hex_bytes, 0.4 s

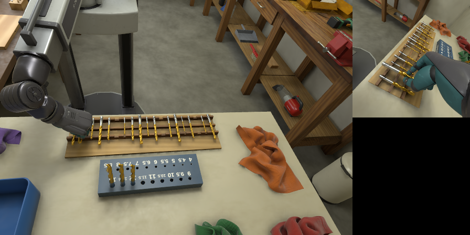R -230 612 431, -14 98 17, 98 12 16, 0, tips 21 37 123, 22 58 122, 6 29 74, -9 26 81, -17 28 71. Base. Camera 1468, 11 75 65, 99 -15 0

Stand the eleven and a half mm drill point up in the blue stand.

7BE81C7718596E988AFFF800800800800800800800800800800800800800800800800800800
